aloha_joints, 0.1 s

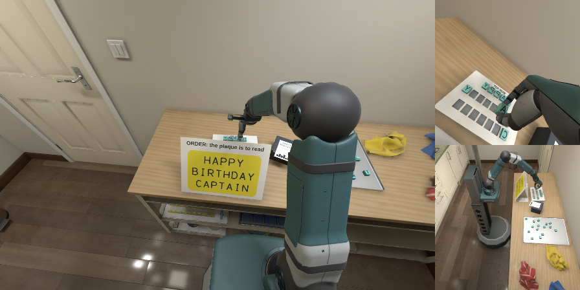R joints -12 28 104 22 14, 598 139 129, -21 10 -97, 98 1 -21, 10, tips 15 29 124, 16 63 125, 7 44 63. Torso joints 620. Base. Camera 16 182 747, 63 7 -77, 12 -99 0
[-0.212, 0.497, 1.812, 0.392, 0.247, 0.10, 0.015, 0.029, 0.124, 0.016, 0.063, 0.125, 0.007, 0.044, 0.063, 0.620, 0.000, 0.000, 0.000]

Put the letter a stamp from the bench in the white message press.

[-0.303, 0.645, 1.692, 0.378, 0.299, 0.00, 0.016, 0.038, 0.121, 0.016, 0.054, 0.123, 0.007, 0.045, 0.063, 0.620, 0.000, 0.000, 0.000]
